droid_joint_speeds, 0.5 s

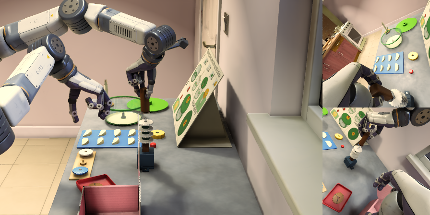R joints 89 53 -70 132 73 -83 53, 449 -125 267, 0 0 -100, 90 43 0, 58, tips 15 10 124, 24 83 126, 7 83 125, -10 40 66, -21 39 59. L joints 113 -4 -130 46 124 -115 161, 599 100 256, 0 0 -100, 57 -82 0, 18, tips 15 -30 124, 24 -63 125, 6 -63 125, -10 -43 56, -22 -42 51. Torso joints 692. Base. Camera 622 -1368 736, 2 94 -34, 100 -2 0

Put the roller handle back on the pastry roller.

[0.00, 0.00, 0.00, 0.00, 0.00, 0.00, 0.00, 0.40, 0.000, 0.000, 0.000, 0.000, 0.000, 0.000, 0.000, 0.000, 0.000, 0.000, 0.000, 0.000, 0.000, 0.000, 0.000, -0.08, 0.05, 0.11, 0.04, -0.12, 0.01, 0.06, 0.97, 0.000, 0.000, 0.000, 0.000, 0.000, 0.000, 0.000, 0.000, 0.000, 0.000, 0.000, 0.000, 0.000, 0.000, 0.000, 0.001, 0.000, 0.000, 0.000]
